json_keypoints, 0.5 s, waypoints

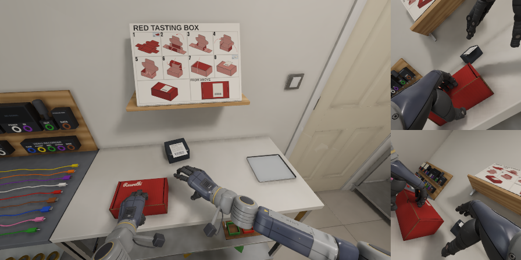R 485 -16 949, 51 46 -73, 54 50 68, 96, tips 15 -9 124, 21 102 125, 4 102 125, -13 103 122, -28 100 105. L 448 146 889, 44 -1 -90, -90 3 -44, 57, tips 15 -11 124, 21 -83 125, 4 -85 125, -12 -83 122, -27 -84 109. Base. Head -7 36. Camera 119 -12 1477, 81 -10 -58, -12 -99 0
{"right": {"points": [424.5, -70.7, 1037.2, 454.3, -44.8, 910.0, 516.3, 12.7, 988.8], "thumb": [15.3, -8.5, 124.2], "index": [21.0, 102.2, 125.4], "middle": [4.1, 102.0, 125.3], "ring": [-12.8, 103.3, 121.9], "little": [-27.8, 100.3, 104.5]}, "left": {"points": [394.4, 146.8, 996.8, 413.0, 146.6, 872.1, 482.3, 144.6, 906.5], "thumb": [15.2, -11.4, 124.4], "index": [21.0, -82.7, 125.0], "middle": [3.8, -84.8, 125.4], "ring": [-12.5, -83.1, 121.6], "little": [-27.0, -84.2, 109.5]}, "base": [0.0, 0.0, 0.000], "head": [-0.120, 0.621]}

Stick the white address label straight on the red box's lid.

{"right": {"points": [417.8, -71.2, 1036.2, 452.1, -43.0, 910.6, 515.7, 7.7, 992.5], "thumb": [15.3, -8.6, 124.2], "index": [21.0, 102.5, 125.1], "middle": [4.0, 101.7, 125.8], "ring": [-12.9, 103.2, 122.0], "little": [-28.2, 101.5, 103.6]}, "left": {"points": [394.8, 147.1, 994.5, 414.7, 146.6, 870.6, 480.4, 144.9, 902.8], "thumb": [14.8, -11.2, 124.4], "index": [21.1, -82.8, 125.0], "middle": [4.8, -76.6, 124.6], "ring": [-12.5, -82.9, 121.5], "little": [-27.1, -84.4, 109.4]}, "base": [-0.1, -0.1, 0.000]}
